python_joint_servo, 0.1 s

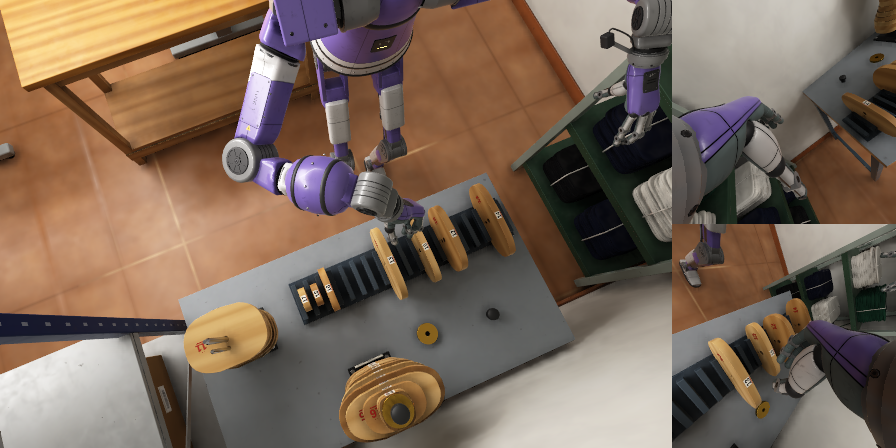R joints 63 37 -46 113 -117 80 112, 476 -82 222, 54 -9 -83, -33 89 -31, 25, tips 15 27 124, 24 67 125, 6 67 125, -10 41 66. L joints 91 109 -74 125 81 -50 22, 366 428 323, 0 0 -100, -100 0 0, 96, tips 15 12 123, 21 -106 124, 4 -106 125, -13 -107 122. Torso joints 478. Base. Camera 630 -283 1187, -23 6 -97, 28 96 0
right.servo_j([1.102, 0.645, -0.807, 1.975, -2.040, 1.404, 1.961])
right.gripper.move(0.025)
right.move_thumb(0.015, 0.027, 0.124)
right.move_index(0.024, 0.067, 0.125)
right.move_middle(0.006, 0.067, 0.125)
right.move_ring(-0.010, 0.041, 0.066)
left.servo_j([1.594, 1.908, -1.287, 2.183, 1.420, -0.875, 0.376])
left.gripper.move(0.096)
left.move_thumb(0.015, 0.012, 0.123)
left.move_index(0.021, -0.106, 0.124)
left.move_middle(0.004, -0.106, 0.125)
left.move_ring(-0.013, -0.107, 0.122)
torso.move(0.478)
base.move(0.000, 0.000, 0.000)

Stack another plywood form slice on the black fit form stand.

right.servo_j([1.116, 0.501, -0.817, 1.876, -2.054, 1.404, 2.103])
left.servo_j([1.594, 1.909, -1.288, 2.183, 1.421, -0.874, 0.375])
